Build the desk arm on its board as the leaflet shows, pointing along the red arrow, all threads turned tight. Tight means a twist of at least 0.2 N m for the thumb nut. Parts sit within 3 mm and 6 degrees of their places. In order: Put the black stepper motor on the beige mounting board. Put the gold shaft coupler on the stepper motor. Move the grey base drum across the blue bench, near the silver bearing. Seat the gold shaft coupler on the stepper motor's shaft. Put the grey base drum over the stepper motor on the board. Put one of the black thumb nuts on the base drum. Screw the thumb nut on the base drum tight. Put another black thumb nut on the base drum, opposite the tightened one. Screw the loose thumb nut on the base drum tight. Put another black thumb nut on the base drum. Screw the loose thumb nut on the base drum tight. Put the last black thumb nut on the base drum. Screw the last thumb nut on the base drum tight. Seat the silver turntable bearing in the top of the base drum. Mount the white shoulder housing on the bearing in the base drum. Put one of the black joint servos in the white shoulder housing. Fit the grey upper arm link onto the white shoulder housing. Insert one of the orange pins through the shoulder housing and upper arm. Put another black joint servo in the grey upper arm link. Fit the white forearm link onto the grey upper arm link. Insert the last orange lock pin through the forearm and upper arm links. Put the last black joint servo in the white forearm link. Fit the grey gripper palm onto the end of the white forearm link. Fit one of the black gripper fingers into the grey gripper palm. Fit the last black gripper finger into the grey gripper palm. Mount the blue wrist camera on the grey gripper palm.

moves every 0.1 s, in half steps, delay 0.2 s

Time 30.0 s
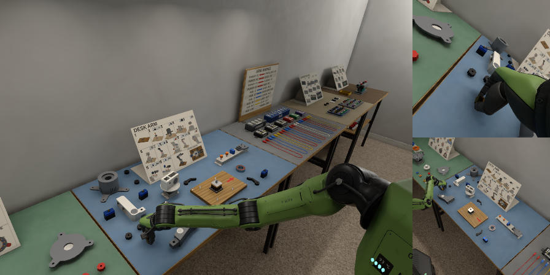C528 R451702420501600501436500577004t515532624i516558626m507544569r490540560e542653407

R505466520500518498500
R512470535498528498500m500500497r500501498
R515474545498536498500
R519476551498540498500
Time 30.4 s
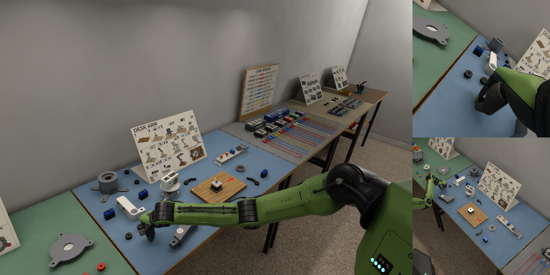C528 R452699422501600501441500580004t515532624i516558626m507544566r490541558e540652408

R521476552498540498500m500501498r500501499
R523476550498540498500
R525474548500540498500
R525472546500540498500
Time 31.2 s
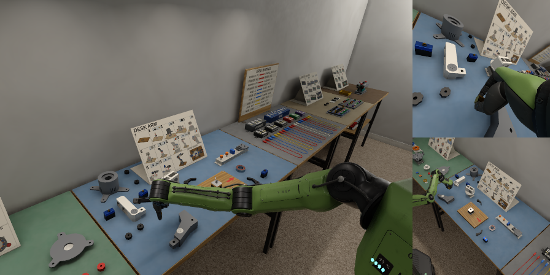C528 R460688441503600497492503600005t515532624i516558626m507545562r490543555e535643413

R531470538504540498500
R534470536504540498500
R532472532504538498500
R532474530504536498500
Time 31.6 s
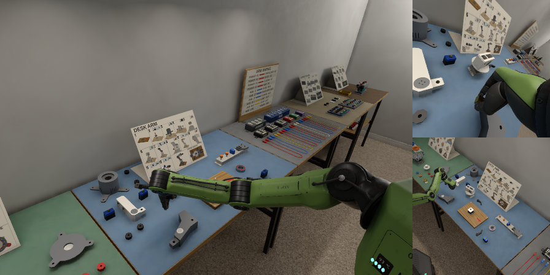C528 R466683450502600498521501598005t515532624i516558626m507545562r490543555e533638416

R525480522504526500500
R511488511502512500500
hold
hold
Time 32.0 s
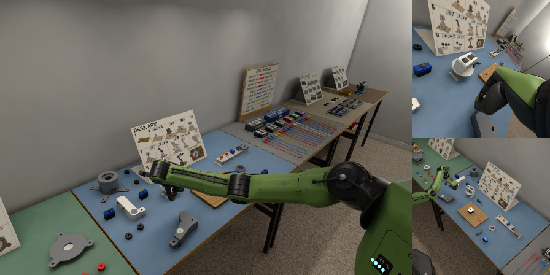C528 R471678456502600500544499590005t515532624i516558626m507545562r490543555e532634418

R502500498
B500500496
B500500483
B500500465
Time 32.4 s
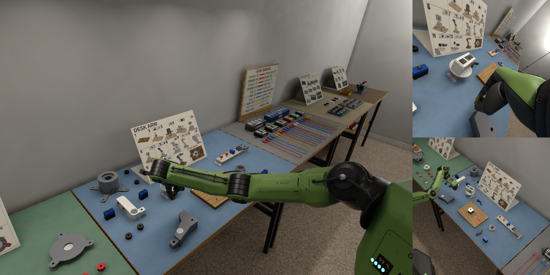C528 R472677456502600500545499589005t515532624i516558626m507545562r490543555e532634419

R502500504500502500500 B500500448
R504500506 B500500437
B500500431
B500500431
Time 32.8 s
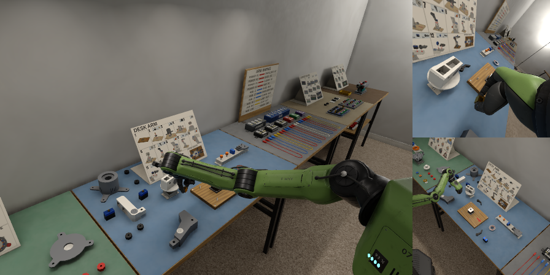C528 R485677472503600500555498583005t515532624i516558626m507545562r490543555e539634426

B500500437
B500500449
B500500466
R498500496 B500500484
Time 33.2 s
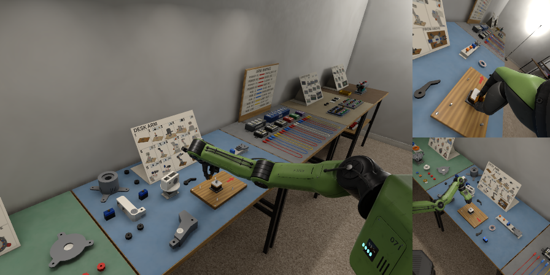C528 R513677495503600500570499572005t515532624i516558626m507545562r490543555e557634440

R496498496
R496498496
hold
hold
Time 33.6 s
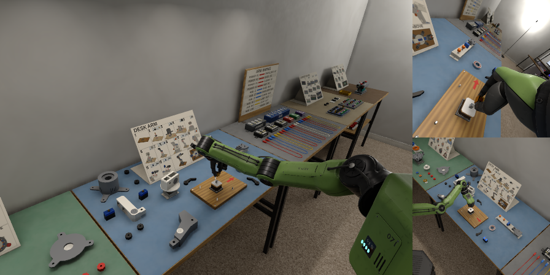C528 R520677499502600499573499569005t515532624i516558626m507545562r490543555e564634444

hold
R498512498500498500500
R498524498500496500500
R498530498
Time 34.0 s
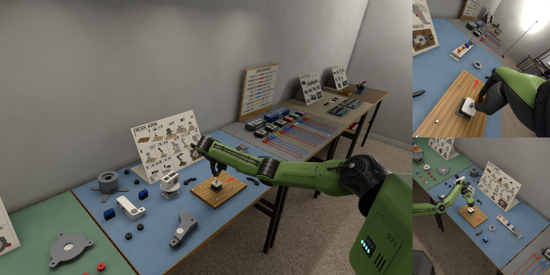C528 R519677499502600499573499569005t515532624i516558626m507545562r490543555e564634444

R500524498
R498514498
hold
R500500500
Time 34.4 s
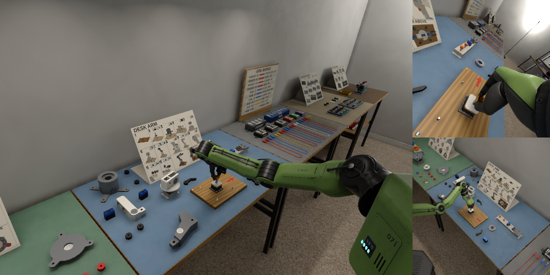C528 R519683499502600499571499570005t515532624i516558626m507545562r490543555e564636443

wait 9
R502500500
R502500500500502500500
R502502500
R500504500
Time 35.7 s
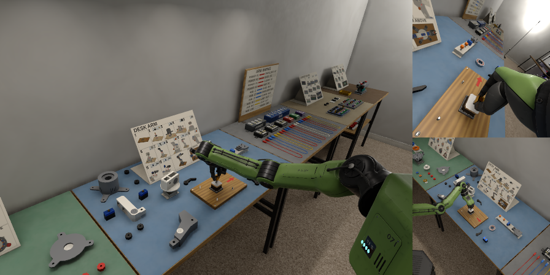C528 R519683499502600499572499570005t515532624i516558626m507545562r490543555e564636443

R500506500
R500506500
R500504500
R500504500
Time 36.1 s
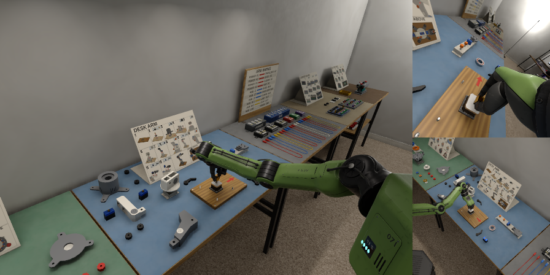C528 R519684499502600499572499569005t515532624i516558626m507545562r490543555e564636442

R500506500
R500510500
R500512500
R500516500
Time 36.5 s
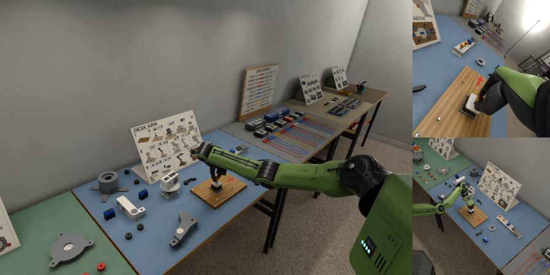C528 R519685499502600499572499569005t515532624i516557626m507545562r490543555e564636442

R500520500
R500522500
R500516500500498500500
R498508498
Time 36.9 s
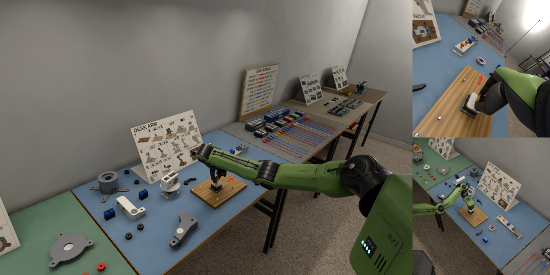C528 R519686499501600499572499569005t515532624i516557626m507545562r490543555e563637442

R498508498
hold
hold
hold
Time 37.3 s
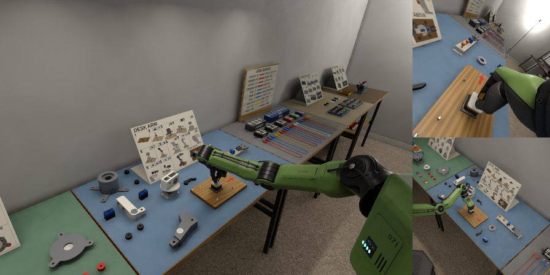C528 R520688499501600500572499570000t515536623i516555625m507545562r490543555e564637442

hold
R498500500
hold
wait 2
R500500500
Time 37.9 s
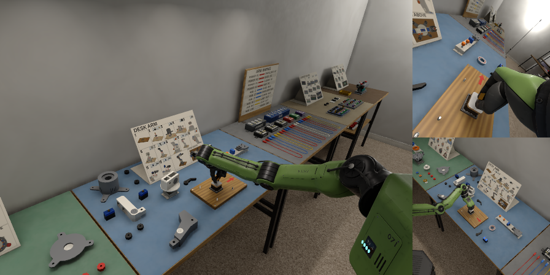C528 R520688499501600499571499570000t515536623i516555625m507545562r490543555e564637442

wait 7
Rt501507498i501491497
Rt501503499i501496499
Rt500499500i500501500
Rt500498500i500502500
Rt500497500i499503500
Rt500496500i499504500
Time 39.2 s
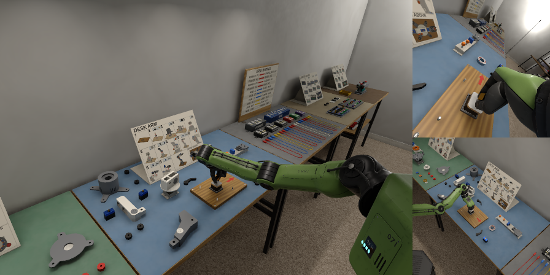C528 R520688499502600499571499570000t515535624i516556625m507545562r490543555e564637442

Rt500491500i499511500m500500502r500498504
Rm500499507r500497506
Rt500494501m500499505r500497507
Ri500503500m500499507r500499506
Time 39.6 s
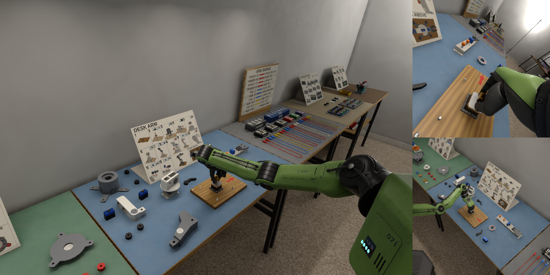C528 R519688499502600499571499570006t515532624i516560625m507545562r490543555e564637442

R500498500m500500505r500500505
R498488500m499500505
R498476502m499500503
R496470502
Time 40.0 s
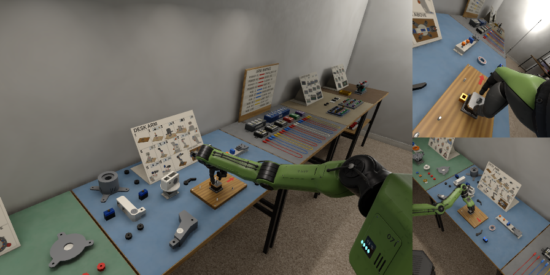C528 R519688499502600499571499570017t515524624i515569625m507544569r490540564e564637442

R496470502498500500500m500500501
R496480500m500500501
hold
hold
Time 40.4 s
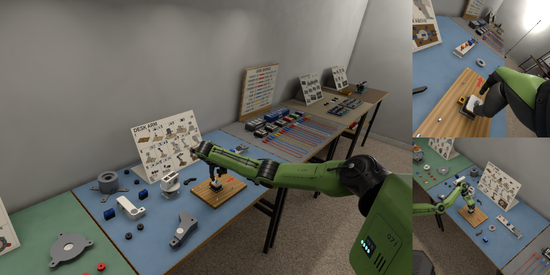C528 R519683500501600499571500570017t515524625i515569625m506543573r490540566e563635443

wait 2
Rt500499500i500501501m500500501
Rt500492501i501510502m500501510
Rt500480502i503521502m499510530
R500498500t500470500i506530499m498536547
Rt501471497i505525497m499557540
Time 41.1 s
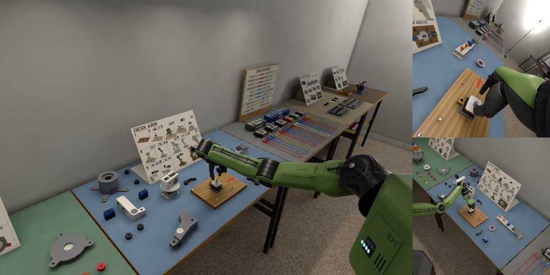C528 R519682500501600499571500570020t515523625i516572626m506543576r490540566e563635443

Ri506516496m501546521
Ri503506498m502529503
Rt500497499m502513499
hold
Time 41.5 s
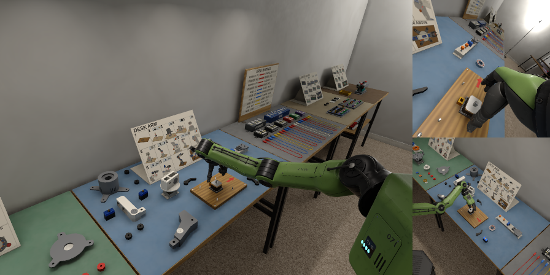C528 R519682500502600498571500570092t515491624i522602625m505593626r490540566e563635443

hold
hold
hold
R484484503498488502500
R466466506496476504500
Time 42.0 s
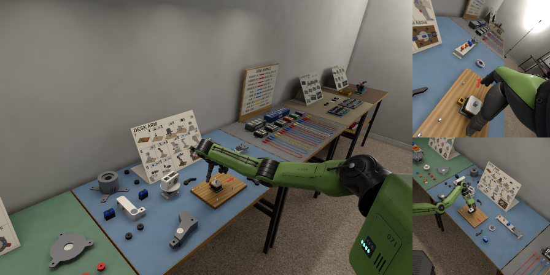C528 R519682500501600498571500570096t515488623i523603625m507606625r490540566e563635443

R453450507494466506500
R451446509492464505500
R451444511492462505500
R453444511494462506500
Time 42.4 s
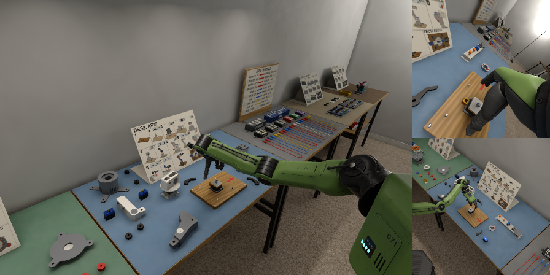C528 R513676501500600496561504579096t515488623i523603625m507606625r490540566e561632443

R453440511498460506500
R457438513500460504500
R459438513500460504500
R461438513502462504500
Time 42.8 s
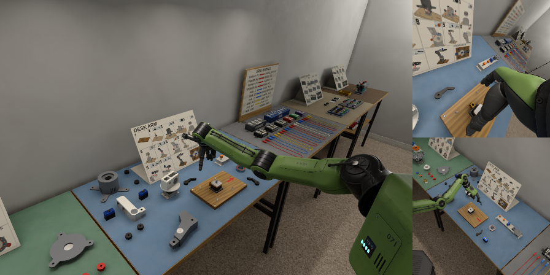C528 R504666502498600491540509591096t515488623i523603625m507606625r490540566e557626444

R463434512504462504500
R467432514506462502500
R469432514506462502500
R471432516508462503500
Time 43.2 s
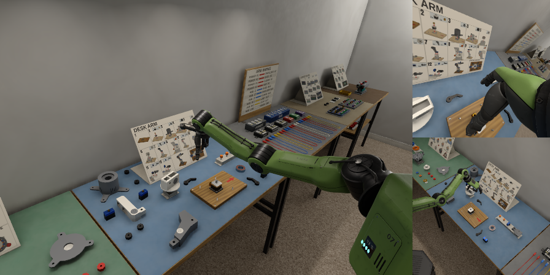C528 R495651506499600491510509599096t515488623i523603625m507606625r490540566e554620445

R475432514510464501500
R481440513510470501500
R487462509508482501500
hold
